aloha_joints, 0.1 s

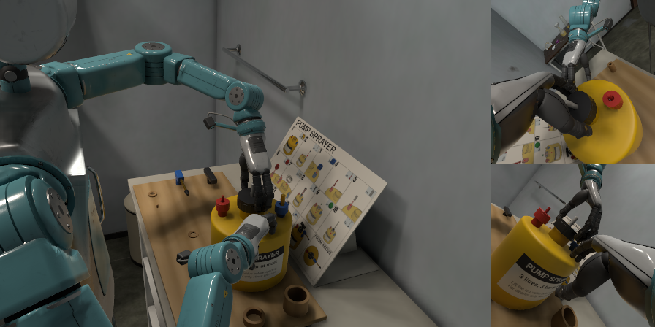R joints 24 39 -46 129 9 -42 33, 448 -55 151, 43 34 -83, 66 52 55, 70, tips 15 5 125, 24 89 125, 6 90 125. L joints 100 32 -98 94 113 -52 -35, 472 43 214, 0 1 -100, -1 100 1, 76, tips 15 -1 125, 24 -92 126, 7 -92 126. Torso joints 327. Base. Camera 143 -644 696, 36 81 -47, 92 -39 5
[1.752, 0.556, -1.719, 1.643, 1.973, -0.909, -0.616, 0.80, 0.015, -0.001, 0.125, 0.024, -0.092, 0.126, 0.007, -0.092, 0.126, 0.421, 0.685, -0.811, 2.247, 0.165, -0.737, 0.571, 0.73, 0.015, 0.005, 0.125, 0.024, 0.089, 0.125, 0.006, 0.090, 0.125, 0.327, 0.000, 0.000, 0.000]

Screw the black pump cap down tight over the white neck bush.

[1.897, 0.585, -1.907, 1.811, 1.736, -0.681, -0.068, 0.80, 0.016, -0.001, 0.125, 0.024, -0.092, 0.126, 0.007, -0.093, 0.126, 0.429, 0.683, -0.824, 2.226, 0.183, -0.753, 0.567, 0.57, 0.015, 0.004, 0.125, 0.023, 0.089, 0.125, 0.006, 0.077, 0.125, 0.328, 0.000, 0.000, 0.000]
